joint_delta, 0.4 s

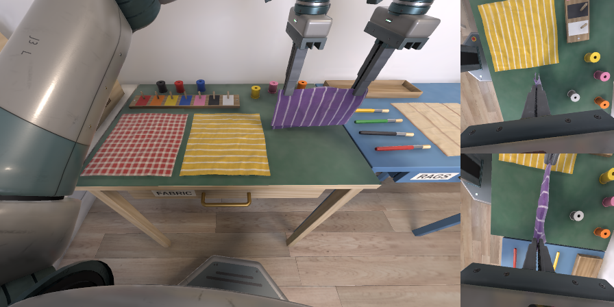R joints 116 44 -95 92 -71 103 -48, 606 -289 955, 0 0 -100, 99 13 0, 5. L joints 116 1 -93 75 116 -94 -9, 581 -98 955, 0 0 -100, 99 13 0, 2. Torso joints 471. Base. Camera 132 8 1192, 64 8 -76, 12 -99 0

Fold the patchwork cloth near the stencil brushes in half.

R500501499501498500500499 L500500499500500499500498
